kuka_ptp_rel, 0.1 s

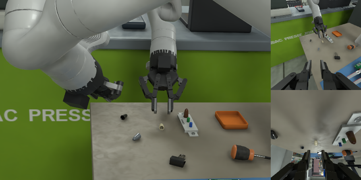R joints -36 56 28 97 -44 84 -4, 366 -502 57, 3 73 -68, -100 5 0, 30. L joints 26 59 -11 57 -51 63 104, 521 -234 193, -28 -76 -59, -93 36 -2, 24. Camera 493 597 525, -5 -93 -36, -100 3 5

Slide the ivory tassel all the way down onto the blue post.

R: PTP_REL {A1 0.09, A2 0.37, A3 -0.20, A4 0.40, A5 -0.31, A6 -0.65, A7 0.34}
L: GRIP(24.3)
